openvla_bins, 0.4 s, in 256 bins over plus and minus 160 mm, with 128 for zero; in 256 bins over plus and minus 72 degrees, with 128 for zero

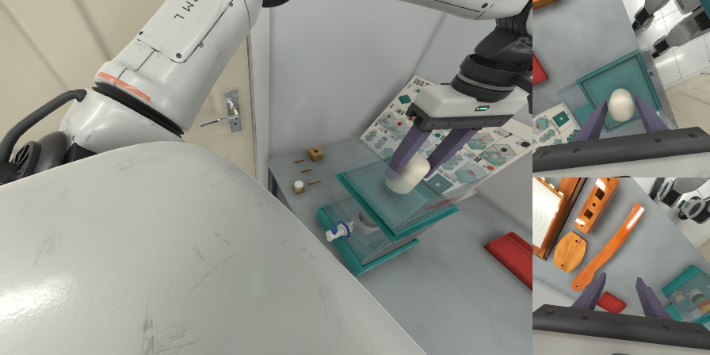R 497 270 176, 13 51 85, -79 -47 40, 67. L 291 -13 392, -1 66 75, -100 6 -7, 63. Base. Head 54 49. Camera 568, 0 -66 -75

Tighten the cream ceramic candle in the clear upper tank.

128 128 128 128 128 128 134 128 128 128 128 128 128 117 128 128 128 128 128
